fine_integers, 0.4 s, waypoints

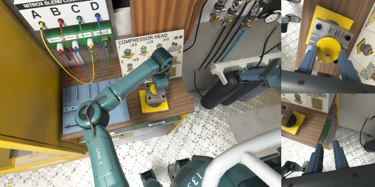R 388 -317 305, 50 27 -82, 47 -88 0, 20. L 488 12 181, 0 0 -100, 100 1 0, 43. Base. Camera 190 168 807, 41 -11 -91, -26 -97 0
38758,-31674,30541,-27843,-7032,-8665,2046,48836,1163,18082,22090,22323,-43,4297,0,0,0

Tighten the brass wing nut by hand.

38757,-31670,30530,-27842,-7034,-8663,2046,48838,1144,18105,22106,22310,-45,471,-20,1,5
